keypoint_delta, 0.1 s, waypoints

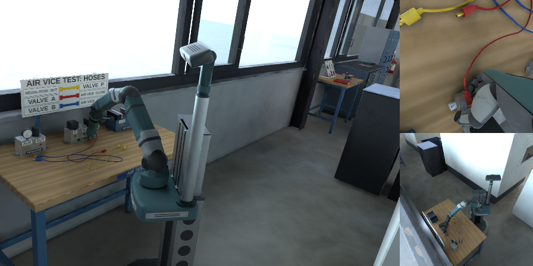R -529 822 1861, -9 55 83, -38 75 -54, 15, tips 18 26 106, 17 69 107, 6 43 72. Base. Camera 861, 5 36 93, 99 -15 0

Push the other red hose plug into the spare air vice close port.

R500498500502497502498503498t500500500i500500500m500501501 B500500500
